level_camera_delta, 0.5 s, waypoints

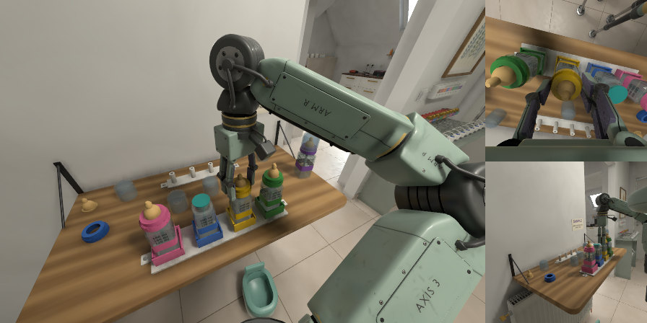R -6 263 286, 0 100 0, -79 0 -61, 53. Base. Camera 407, 0 57 82, 100 0 0

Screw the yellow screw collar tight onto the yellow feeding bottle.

R500503500500588500494
